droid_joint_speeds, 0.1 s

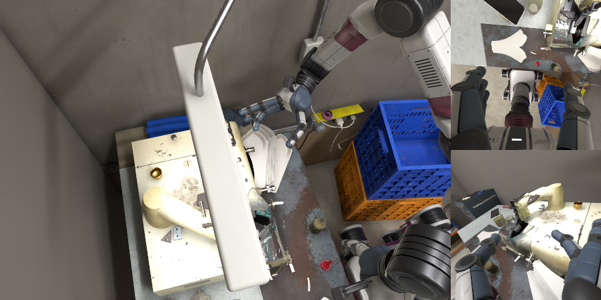R joints 162 37 -47 114 76 -80 -56, 487 -428 258, 72 65 -25, 62 -76 -22, 88, tips 0 -54 145, 23 103 129, 0 52 147, -23 103 129. L joints 170 -1 45 91 -14 -73 137, 461 -13 398, 0 0 -100, 0 -100 0, 126, tips 0 76 145, 23 -74 147, 0 -74 147, -23 -74 147. Torso joints 162. Camera 725 9 1106, -11 -44 -89, -97 24 0

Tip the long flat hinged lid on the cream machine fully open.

[-0.51, -0.23, -0.09, -0.01, 0.93, -0.19, 0.19, 0.30, 0.000, 0.000, 0.000, 0.000, 0.000, 0.000, 0.000, 0.000, 0.000, 0.000, 0.000, 0.000, 0.03, 0.00, 0.01, -0.01, 0.00, -0.02, 0.00, 0.00, 0.000, 0.000, 0.000, 0.000, 0.000, 0.000, 0.000, 0.000, 0.000, 0.000, 0.000, 0.000, -0.009]
